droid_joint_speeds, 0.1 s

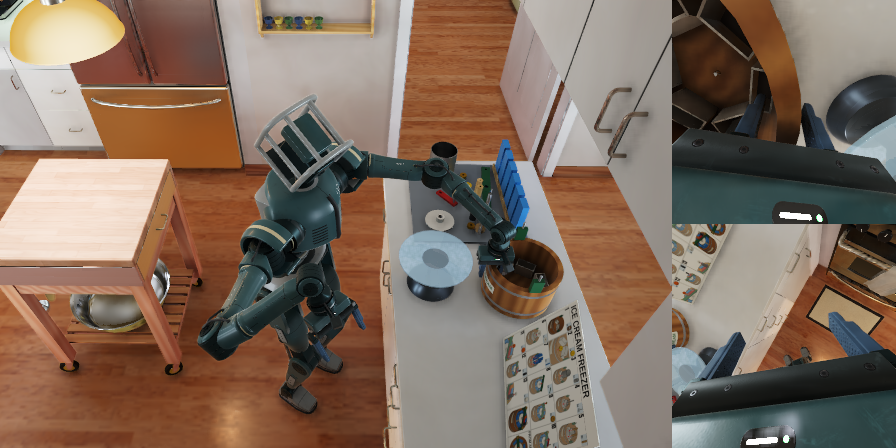R joints 101 79 -58 115 -84 108 -124, 390 -380 372, 42 0 -91, -32 -94 -15, 110. L joints 91 25 -104 49 99 -80 -38, 619 238 94, 0 0 -100, -89 -46 0, 46. Torso joints 488. Base. Camera 708 -966 1507, -34 59 -73, 87 50 0

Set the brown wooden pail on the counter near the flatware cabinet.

[0.00, 0.00, 0.00, 0.00, 0.00, 0.00, 0.00, 0.00, 0.00, 0.00, 0.00, 0.00, 0.00, 0.00, 0.00, 0.94, 0.000, 0.000, 0.000, 0.00]
